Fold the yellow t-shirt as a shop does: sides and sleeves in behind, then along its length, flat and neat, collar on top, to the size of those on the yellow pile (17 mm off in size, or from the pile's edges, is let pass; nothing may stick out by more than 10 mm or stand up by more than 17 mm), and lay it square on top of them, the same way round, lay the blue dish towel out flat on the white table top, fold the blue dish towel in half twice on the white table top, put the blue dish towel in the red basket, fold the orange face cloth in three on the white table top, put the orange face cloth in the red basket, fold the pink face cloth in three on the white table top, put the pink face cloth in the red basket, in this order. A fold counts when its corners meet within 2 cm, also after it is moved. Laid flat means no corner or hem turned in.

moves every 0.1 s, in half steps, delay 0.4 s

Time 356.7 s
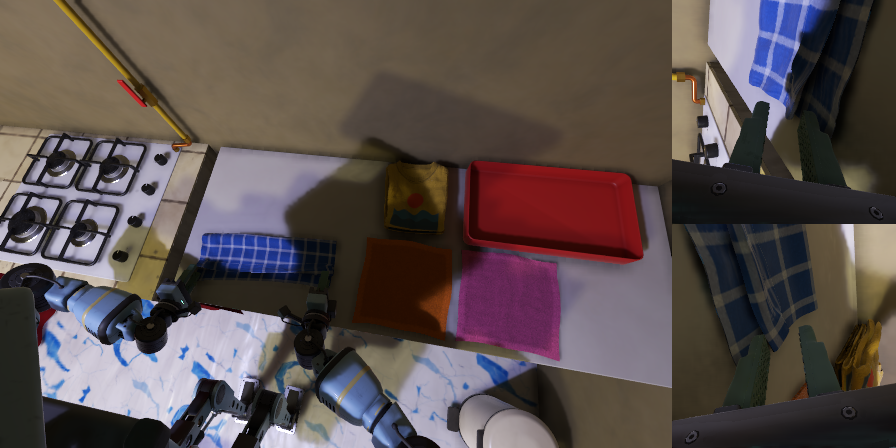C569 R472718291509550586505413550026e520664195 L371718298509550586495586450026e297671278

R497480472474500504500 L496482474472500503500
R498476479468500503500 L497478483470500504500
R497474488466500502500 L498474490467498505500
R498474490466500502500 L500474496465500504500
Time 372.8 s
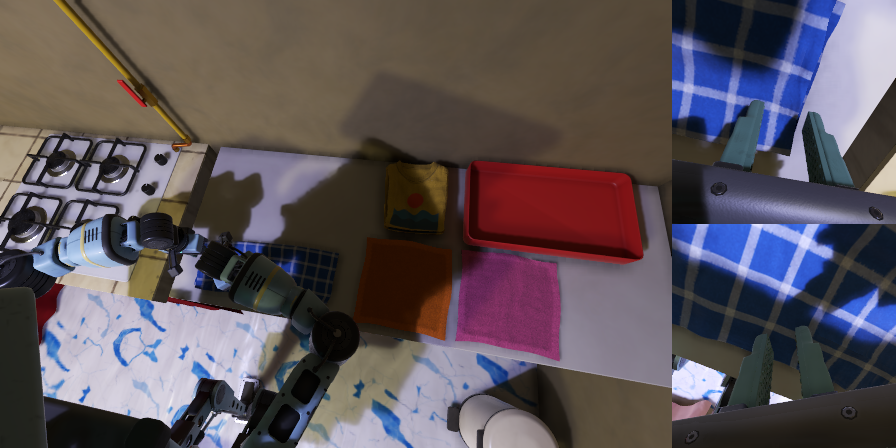C569 R419716291500600500586500552020e483669249 L375719310500600500400500504034e304656283

R500500500500500500497
hold
R503500499500502500528
R516500494500508500500
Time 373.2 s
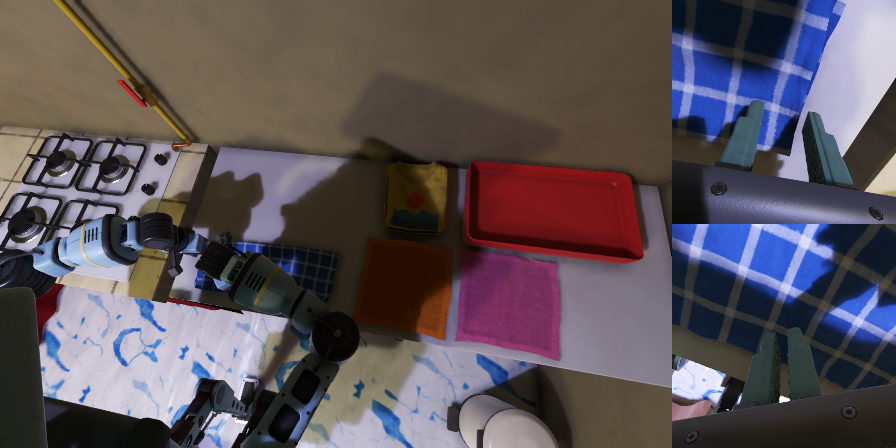C569 R419716291500600500586500552008e483669249 L375719310500600500400500504034e304656283

R531498490500516500500
R547498484500524500500
R557498480500530500500
R564498479500532500500
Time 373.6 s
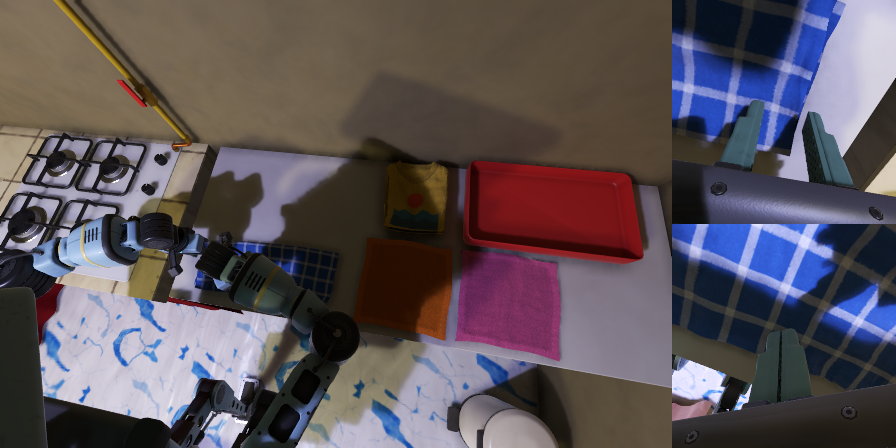C569 R419716291500600500586500552000e483669249 L375719310500600500400500504034e304656283

R564498479500534500500e549490459
R565498477500534500500
R567498478500532500500
R571502475498532499500
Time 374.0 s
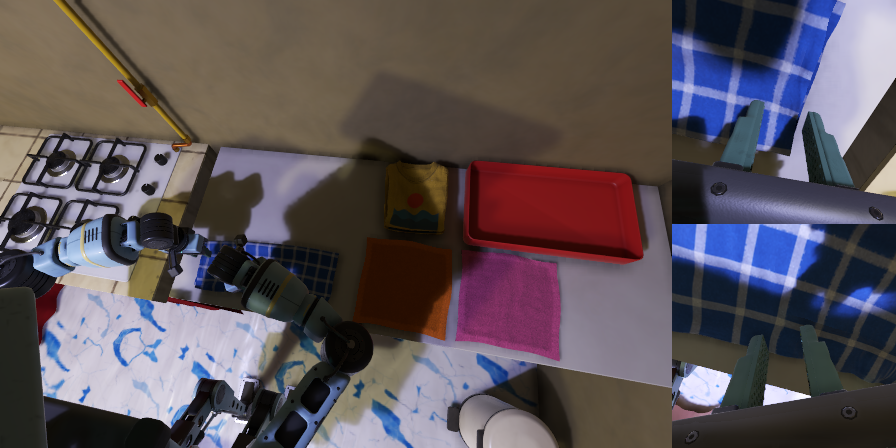C569 R428716287500600500593500536028e490669244 L375719310500600500400500504034e304656283

R571504475498532499500
R571506473500528500500
R569508474500524500500
R556508479500520500500
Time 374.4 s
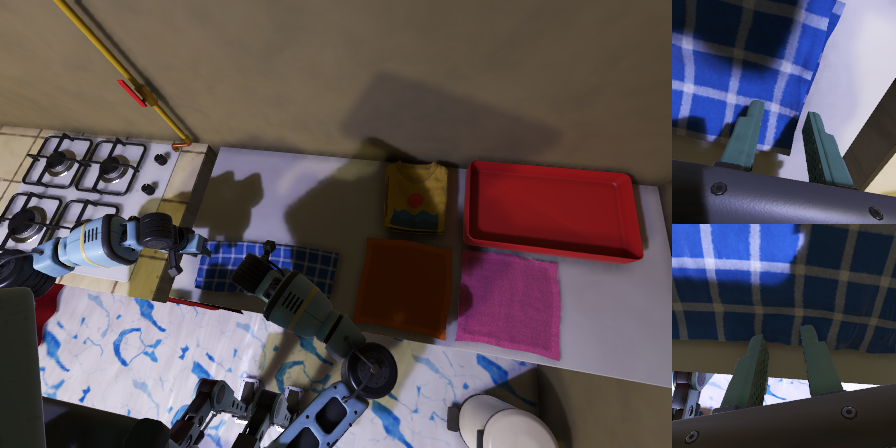C569 R442715282500600501599500512028e501668234 L375719310500600500400500504034e304656283

R539506487500514500500
R519504493
hold
hold
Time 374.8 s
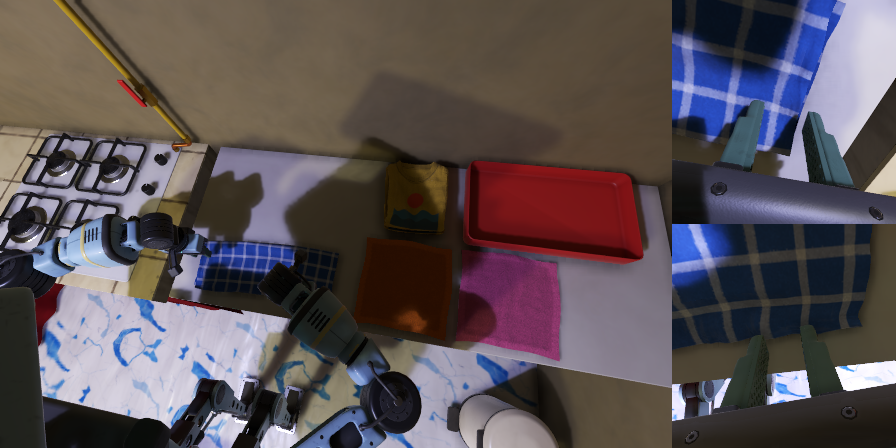C569 R457716277500600500600500491028e510666221 L375719310500600500400500504034e304656283

R501508498
R501516498
R502524496
R500528496
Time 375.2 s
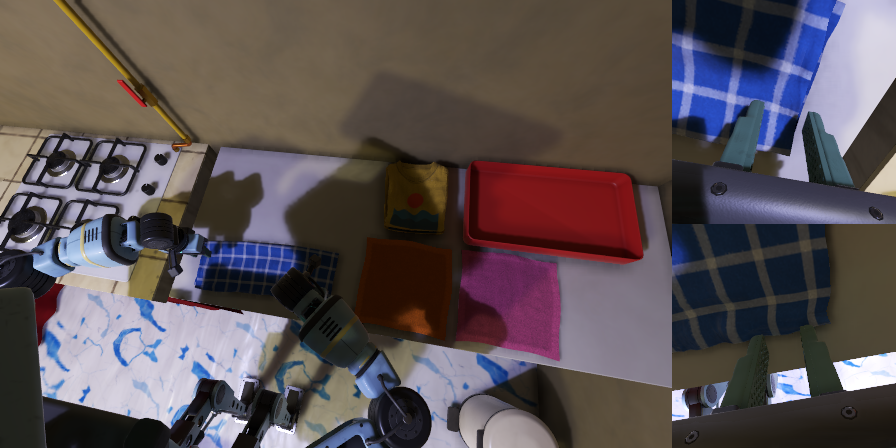C569 R462717275500600500599500484028e513665217 L375719310500600500400500504034e304656283

R501526498
R500518500
Re501494503
R500502500
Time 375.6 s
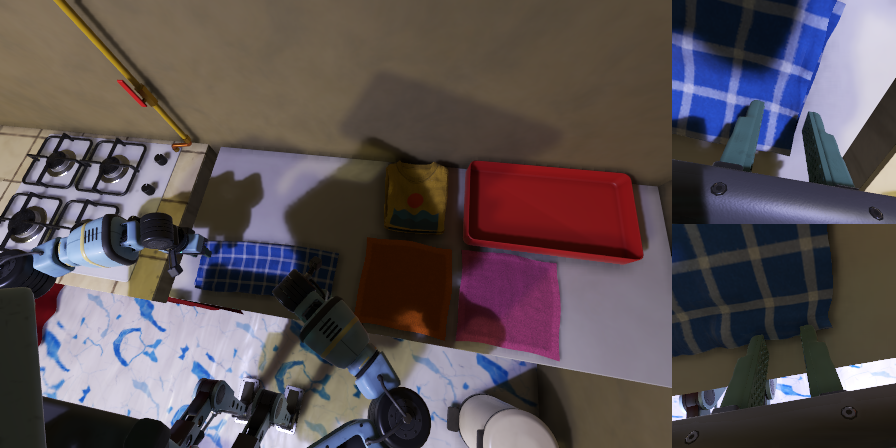C569 R463721274500600500599500485028e513666216 L375719310500600500400500504034e304656283

R500500500
hold
hold
R500502500
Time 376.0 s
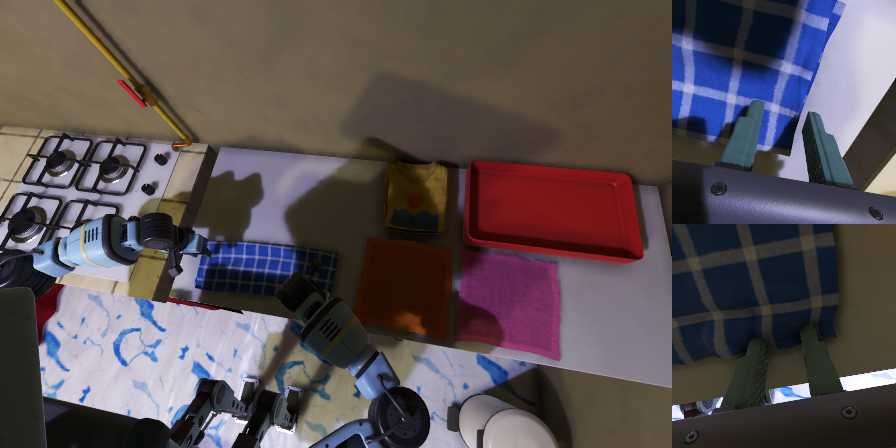C569 R463724274500600500599500484028e513667216 L375719310500600500400500504034e304656283

R500504500
R500506500
R500508500
R500508500
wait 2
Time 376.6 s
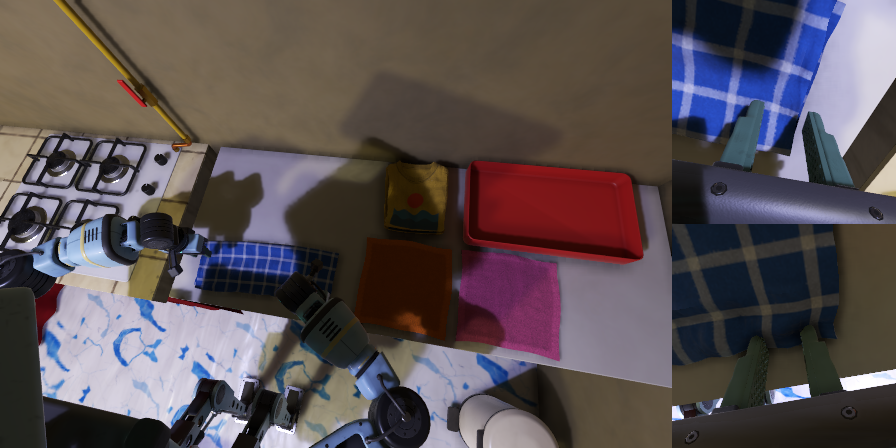C569 R463725274500600500599500484028e513667216 L375719310500600500400500504034e304656283

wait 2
R500506500498500499497
R500506500498500499508
R500506500500500500497
hold
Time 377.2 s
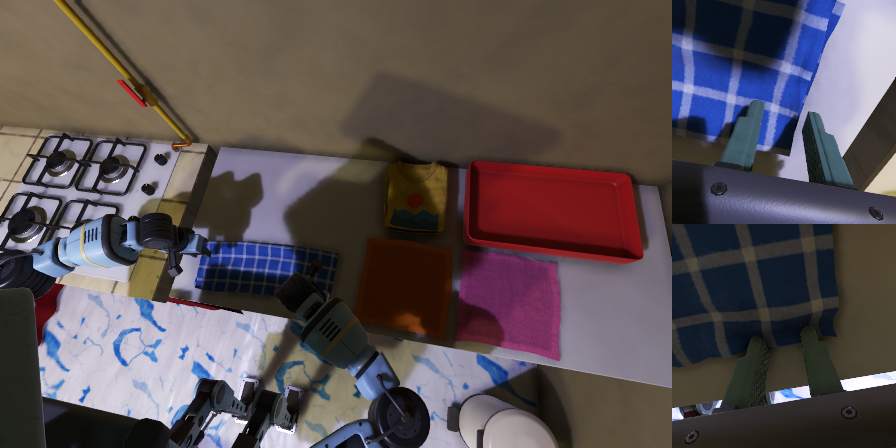C569 R463725274500600501599500485028e513667216 L375719310500600500400500504034e304656283

hold
R501506498498500499497
hold
R501506498500500500497
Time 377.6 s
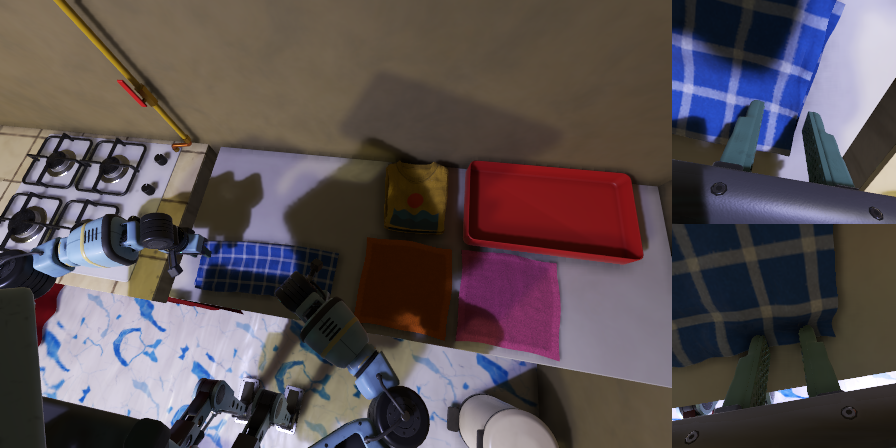C569 R462725274500600500599500485026e513667216 L375719310500600500400500504034e304656283

hold
R501506498500500500497
hold
R500508500497500501497
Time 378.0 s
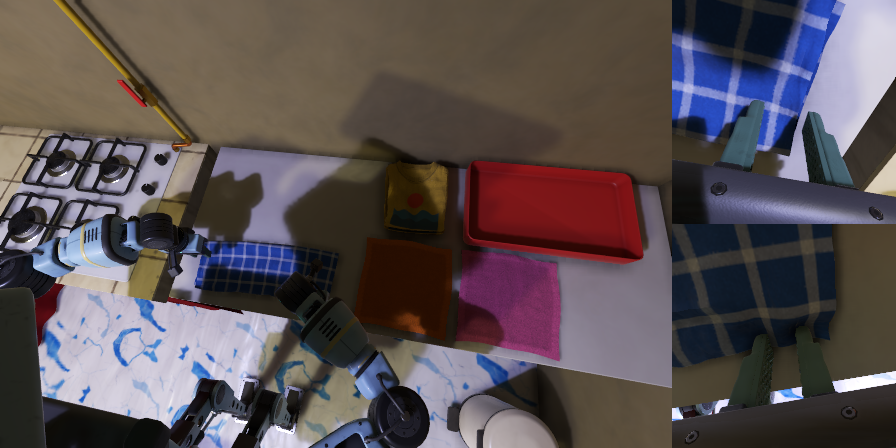C569 R462725274500600500599500485021e513667216 L375719310500600500400500504034e304656283

hold
R501506498498500499497
hold
R500506500500502500497
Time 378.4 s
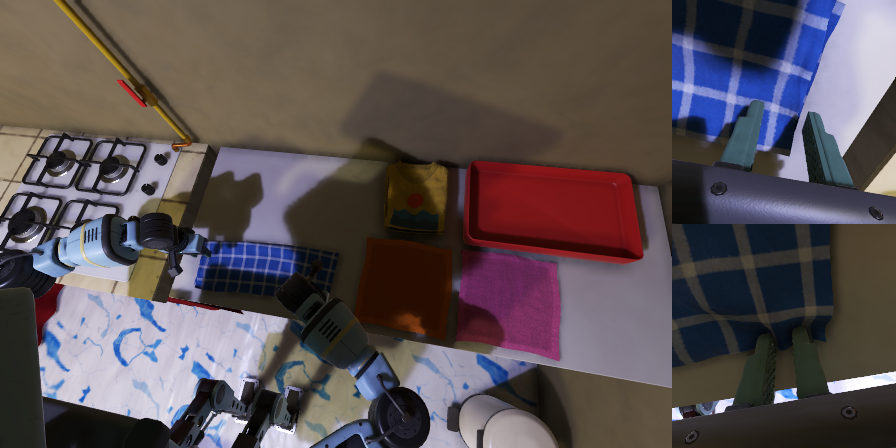C569 R462725274500600501599500485016e513667216 L375719310500600500400500504034e304656283

hold
R501506498500500500497
hold
hold
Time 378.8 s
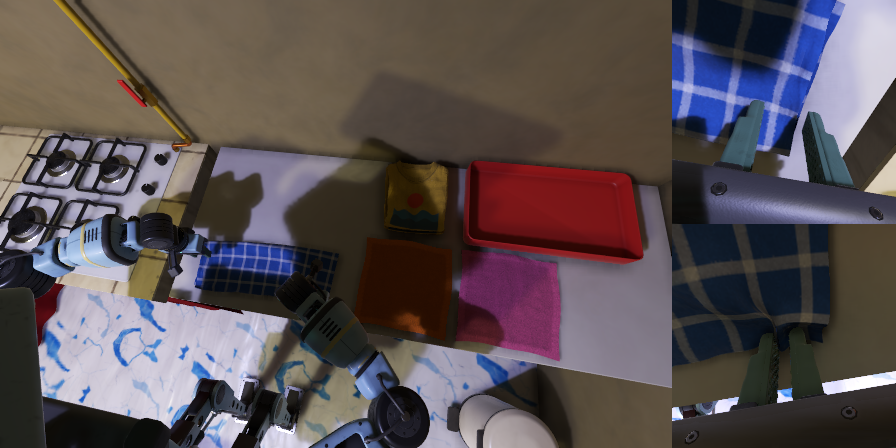C569 R463725274500600500599500485011e513667216 L375719310500600500400500504034e304656283

R501508498
hold
R501506498
hold
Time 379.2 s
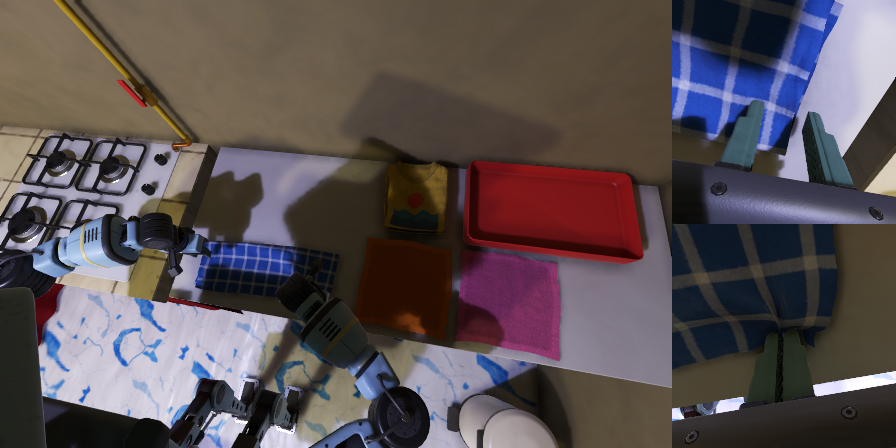C569 R462725274500600501599500484002e513667216 L375719310500600500400500504034e304656283

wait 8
R500496500498500499497
R501484503
R500468509502500501500
R499458513504500500504
R497456516507500499500
R495456520512500499500
R496458524514500498500
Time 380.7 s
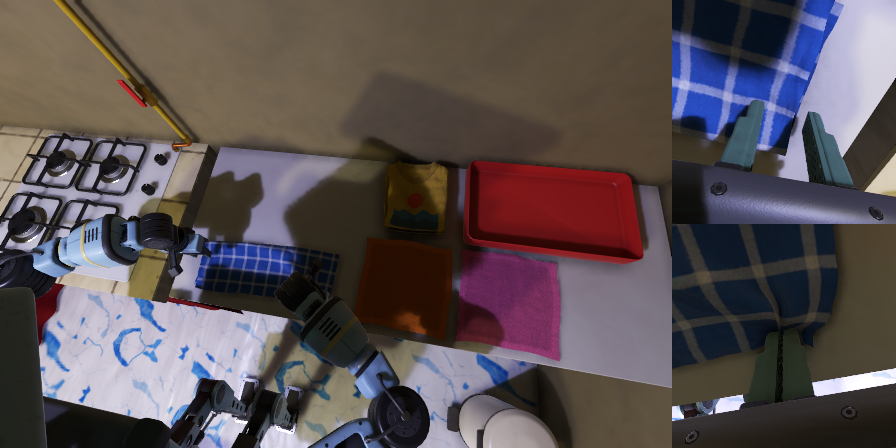C569 R462724274500600500599500484002e513667216 L375719310500600500400500504034e304656283

R497460527514500498500
R495462531516500498500
R494464532516500498500
R494466537517500497500
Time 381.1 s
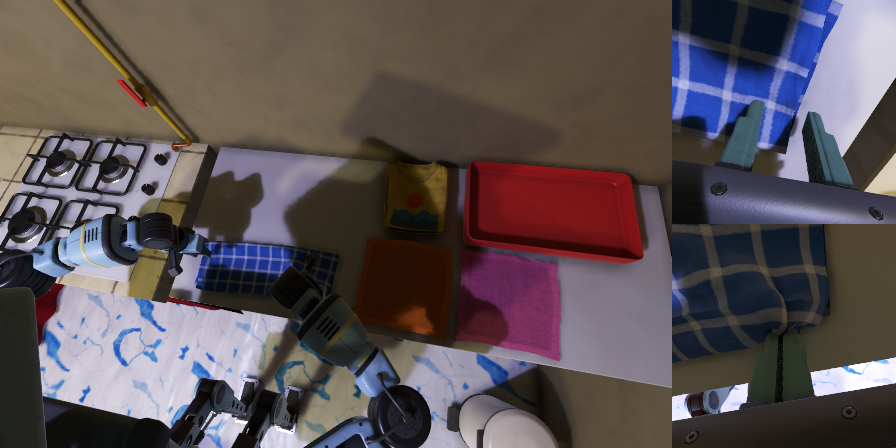C569 R462714278501600506599500484002e513664218 L375719310500600500400500504034e304656283

R493466539517500497500
R493468539519500497500
R494470537516500498500e497488512
R498476530513500499500
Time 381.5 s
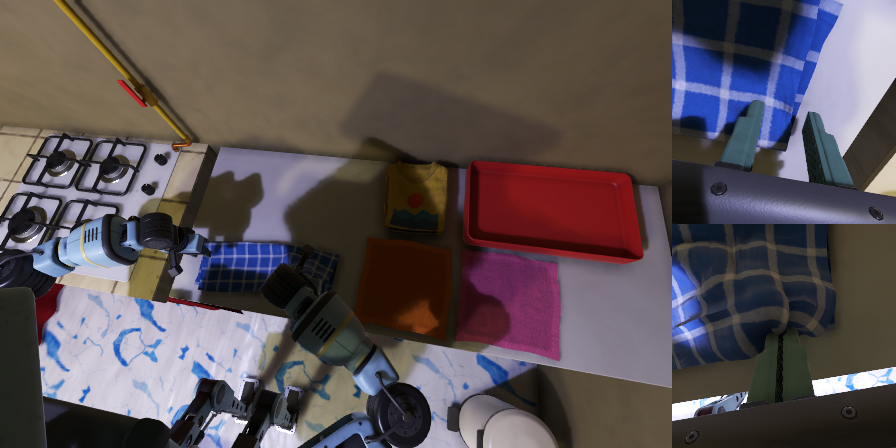C569 R461706284503599517599500484002e512662220 L375719310500600500400500504034e304656283

R497484521509500500500
R497492512
R498498504503500499500
R500500500
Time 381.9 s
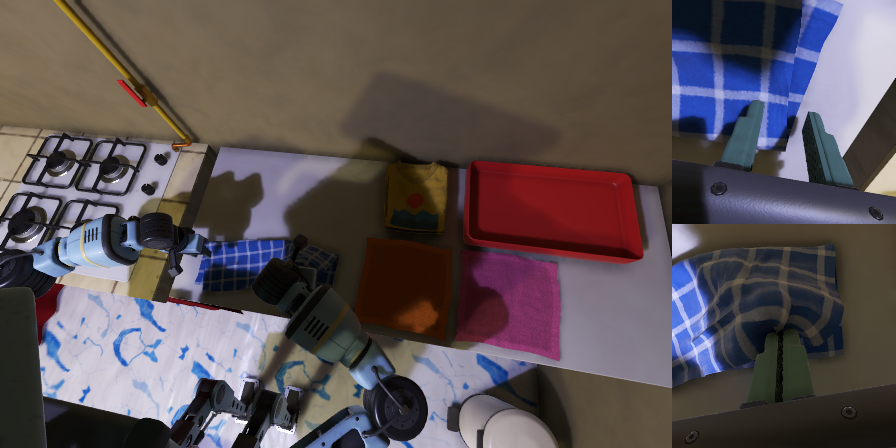C569 R460700291505596528599500485002e511660223 L375719310500600500400500504034e304656283

hold
hold
hold
hold
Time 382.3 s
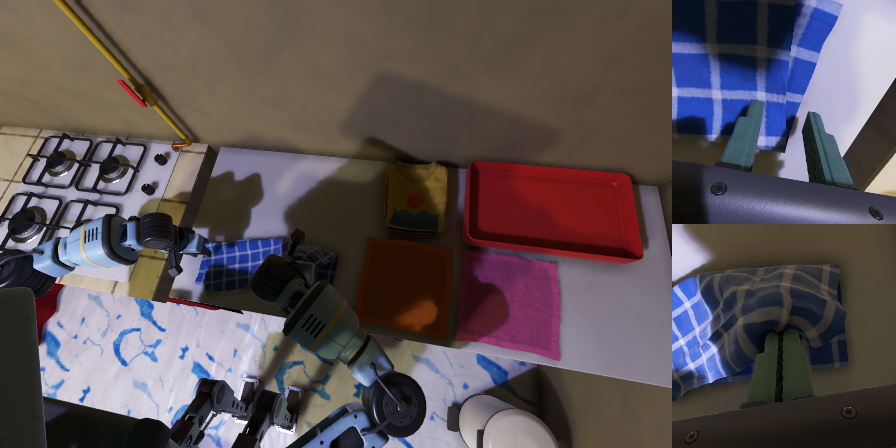C569 R459697295505594533599500485002e510660224 L375719310500600500400500504034e304656283

L505496485500500500495
L511490470
L516486455
L519486443e502492501
L520492437e504494502
L520498437e506500501
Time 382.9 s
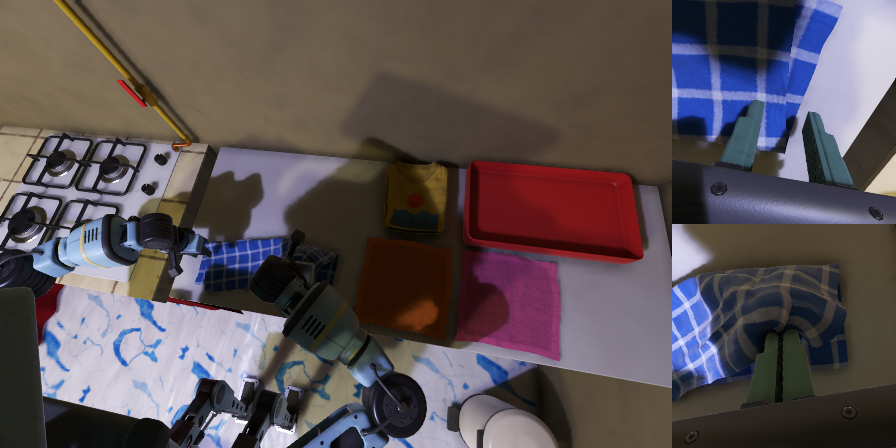C569 R459697295505594534599500485002e511660224 L375719310500600500400500504034e304656283

L516506435
L515506437
L512508448
L509506467
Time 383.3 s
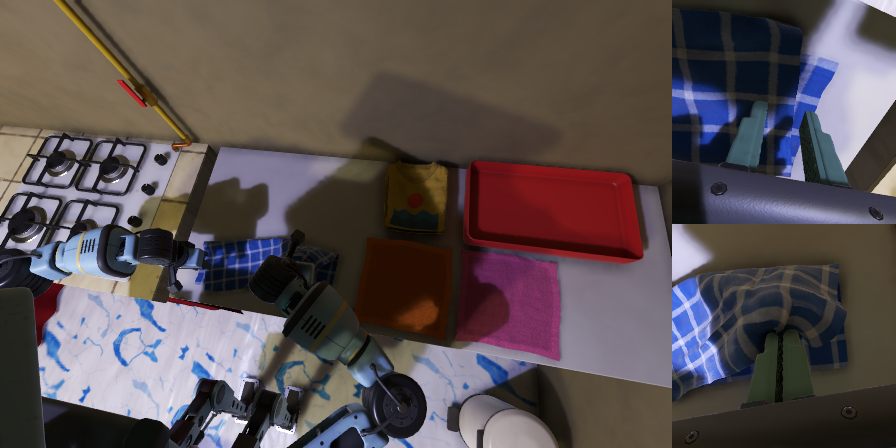C569 R459697295505594534599500485002e511660224 L380716298500600500400500504029e304655283

L504504482
hold
hold
hold
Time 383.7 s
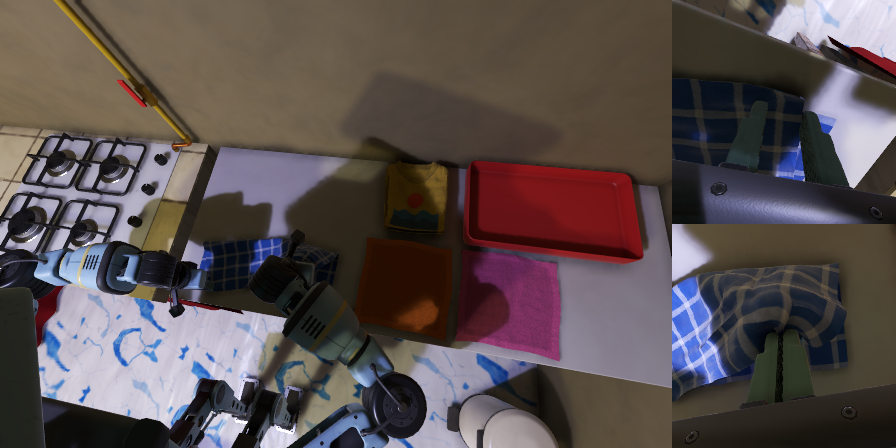C569 R459697295505594534599500485002e511659224 L383717285500600500400500504029e306657283

L503506503500494500500
L508514506500488500500
L510524507500486500500
L510528507500486500500
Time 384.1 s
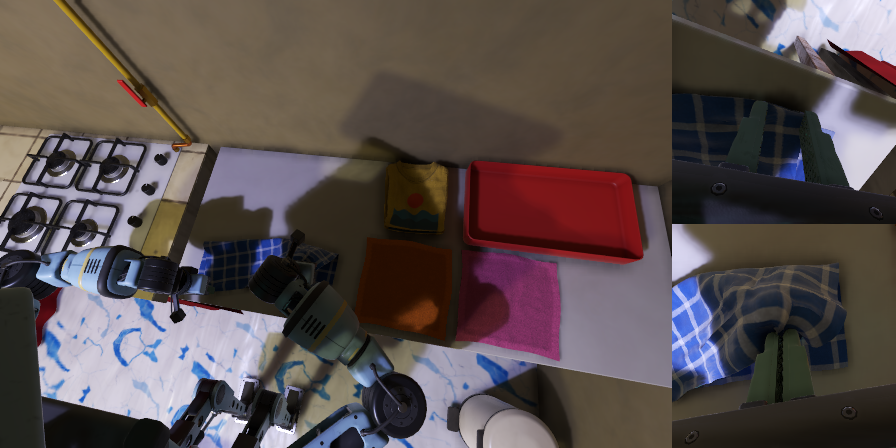C569 R459697295505594534599500485002e511659224 L383717283500600500400500504029e307658283

L505526504500490500500
L501518503
L500510500
hold
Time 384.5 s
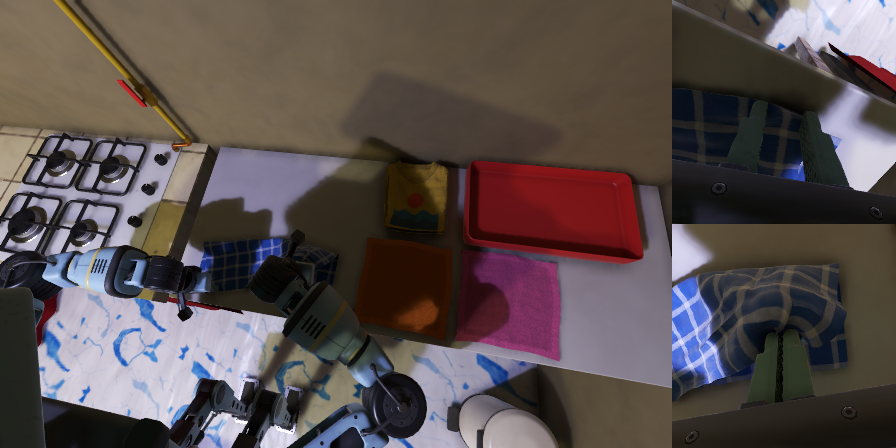C569 R459697295505594534599500485002e511659224 L385721284500600500400500496029e308659283

hold
hold
hold
L500504500
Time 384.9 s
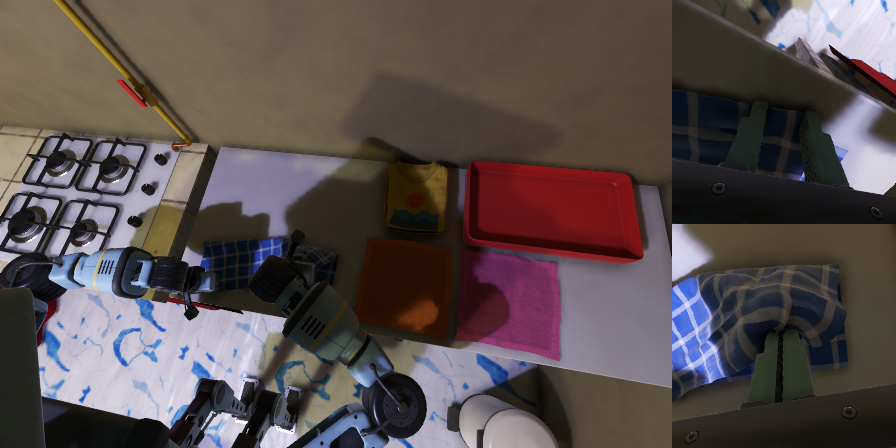C569 R459697295505594534599500485002e511659224 L385724284500600500400500493029e309662282

L500506500
L500506500
L500508500
hold
L500506500
hold
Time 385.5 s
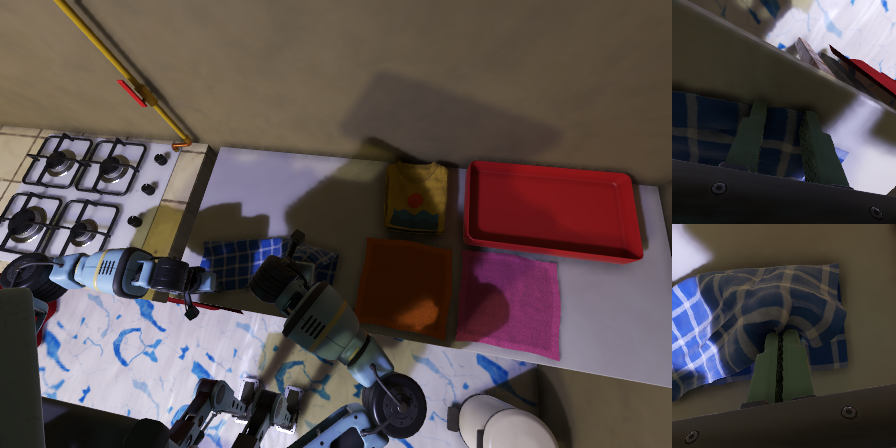C569 R459697295505594534599500485002e511659224 L385725284500600500400500493029e309662282

hold
hold
L500506500500500500497
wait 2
L498506499498500499497
hold
L498506499500500500497
hold
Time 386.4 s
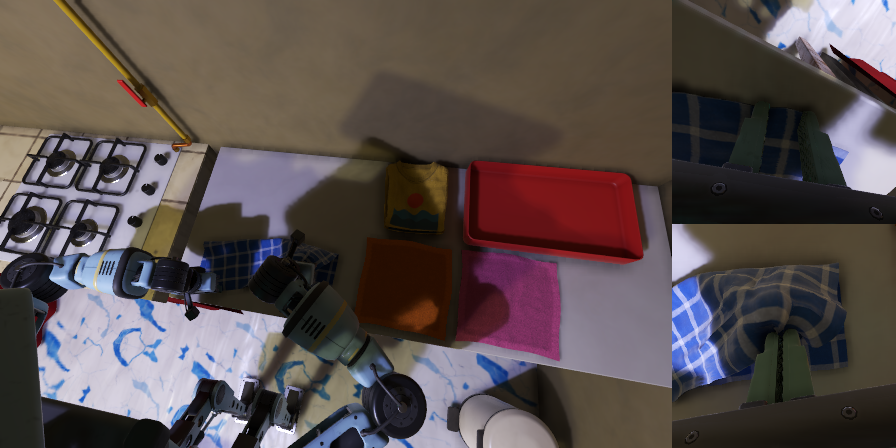C569 R459697295505594534599500485002e511659224 L385725284500600501400500493026e309662282

L500506500500500500497
hold
L500506500498500499497
hold
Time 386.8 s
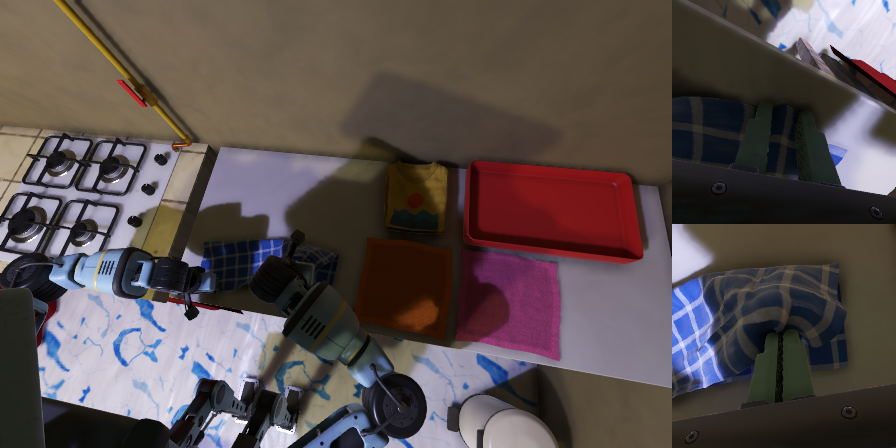C569 R459697295505594534599500485002e511659224 L385725284500600500400500493020e309662282

L500506500500500500497
hold
L500508500500500500497
L498506499
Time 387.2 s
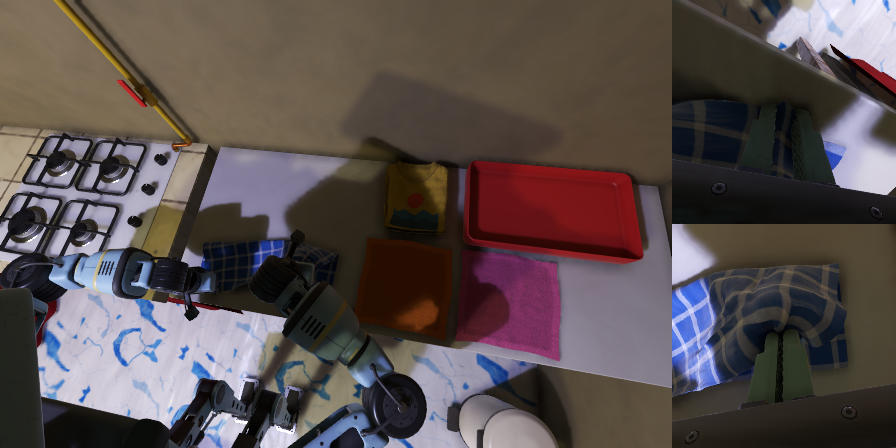C569 R459697295505594534599500485002e511659224 L385725284500600501400500493015e309662282

L498506499497500501497
hold
L500506500500500500497
hold
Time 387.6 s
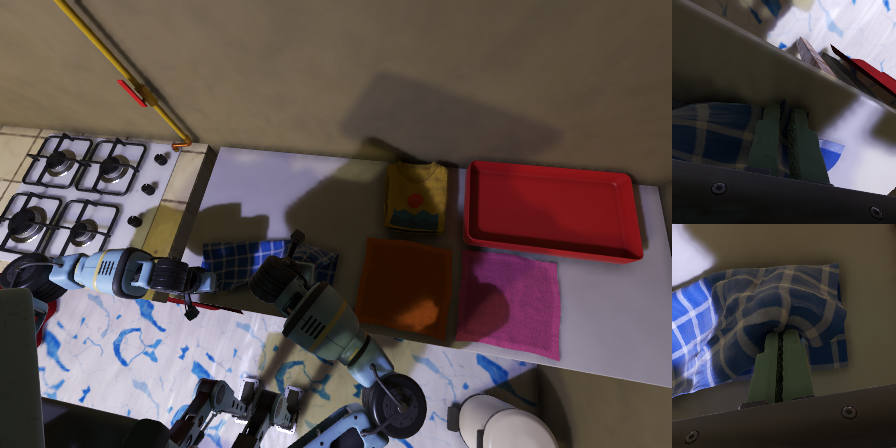C569 R459697295505594534599500485002e511659224 L385725284500600501400500493010e309662282

hold
hold
hold
hold
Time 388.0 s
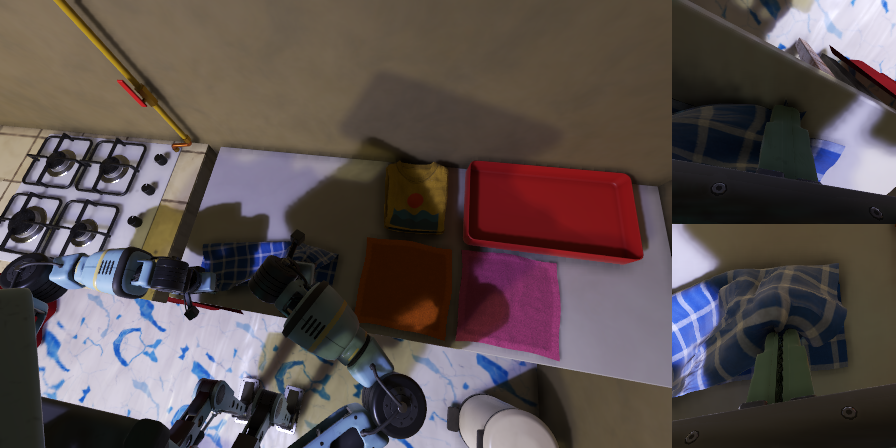C569 R459697295505594534599500485002e511659224 L385725284500600500400500493000e309662282

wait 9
R496504498 L498502499500500500535
R493508497 L498496499
R489514495498500499500 L500486500497500501500
R486518496497500501500 L502478501
R485520495497500501500 L504480502
R487520494496500500500 L504484502
R489516495496500500500 L504488502
